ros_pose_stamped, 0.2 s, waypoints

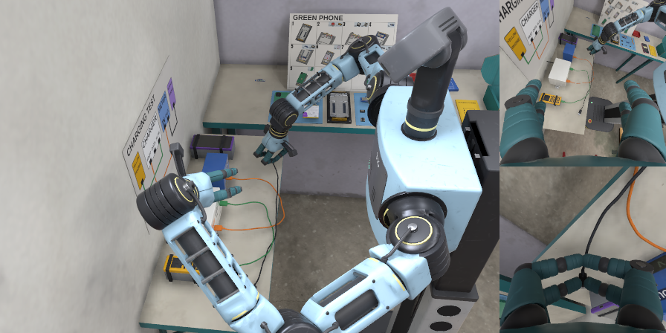R 392 -369 43, 21 -10 -97, 68 73 8, 0, tips 19 -5 108, 19 6 107, -19 9 109, -19 -9 109. L 475 131 427, -3 -75 -66, -96 -15 22, 112, tips 19 66 131, 19 -66 131, -19 -66 131, -19 66 131. Base. Camera 277 731 1077, 12 -71 -69, -99 -12 -5
right_pose: {position: {x: 0.3924, y: -0.3695, z: 0.0432}, orientation: {x: 0.365, y: 0.923, z: -0.006, w: 0.118}}
right_gripper: {position: 0.0000}
right_thumb: {thumb_x: 0.0186, thumb_y: -0.0054, thumb_z: 0.1077}
right_index: {index_x: 0.0186, index_y: 0.0056, index_z: 0.1074}
right_middle: {middle_x: -0.0186, middle_y: 0.0092, middle_z: 0.1092}
right_ring: {ring_x: -0.0186, ring_y: -0.0090, ring_z: 0.1092}
left_pose: {position: {x: 0.4753, y: 0.1314, z: 0.4270}, orientation: {x: 0.720, y: -0.557, z: 0.240, w: 0.338}}
left_gripper: {position: 0.1117}
left_thumb: {thumb_x: 0.0186, thumb_y: 0.0661, thumb_z: 0.1311}
left_index: {index_x: 0.0186, index_y: -0.0661, index_z: 0.1310}
left_middle: {middle_x: -0.0186, middle_y: -0.0661, middle_z: 0.1310}
left_ring: {ring_x: -0.0186, ring_y: 0.0661, ring_z: 0.1310}
base: {forward: 0.0000, left: 0.0000, turn_left: 0.000}

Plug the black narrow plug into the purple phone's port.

right_pose: {position: {x: 0.4110, y: -0.3974, z: 0.0482}, orientation: {x: 0.183, y: 0.970, z: -0.038, w: 0.157}}
right_thumb: {thumb_x: 0.0186, thumb_y: -0.0005, thumb_z: 0.1038}
right_index: {index_x: 0.0186, index_y: -0.0012, index_z: 0.1015}
right_middle: {middle_x: -0.0186, middle_y: -0.0008, middle_z: 0.1012}
right_ring: {ring_x: -0.0186, ring_y: 0.0009, ring_z: 0.1012}
left_pose: {position: {x: 0.4752, y: 0.1314, z: 0.4270}, orientation: {x: 0.720, y: -0.557, z: 0.240, w: 0.337}}
left_ring: {ring_x: -0.0186, ring_y: 0.0662, ring_z: 0.1310}
